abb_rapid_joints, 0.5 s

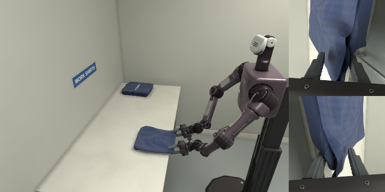R joints 38 20 -110 61 49 -41 -15, 570 -105 820, 93 0 -38, 38 1 93, 41. L joints 41 19 -115 60 49 -44 -10, 570 101 820, 93 1 -38, -38 0 -93, 45. Torso joints 868. Base. Camera 463 1267 1909, 22 -86 -47, -97 -23 -4
T_ROB_R: MoveAbsJ [38.2,20.0,-110.1,60.9,49.1,-41.2,-14.6], vmax, fine, tool0;
T_ROB_R: g_MoveTo 41.1;
T_ROB_L: MoveAbsJ [40.5,18.7,-114.6,60.1,48.7,-44.4,-10.4], vmax, fine, tool0;
T_ROB_L: g_MoveTo 44.7;
Set_torso [867.7];
Set_base [0.0,0.0,0.0];

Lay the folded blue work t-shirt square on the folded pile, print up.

T_ROB_R: MoveAbsJ [38.0,19.9,-110.1,60.4,49.4,-40.8,-14.3], vmax, fine, tool0;
T_ROB_R: g_MoveTo 21.1;
T_ROB_L: MoveAbsJ [40.4,18.6,-114.5,59.8,48.9,-44.0,-10.1], vmax, fine, tool0;
T_ROB_L: g_MoveTo 28.8;
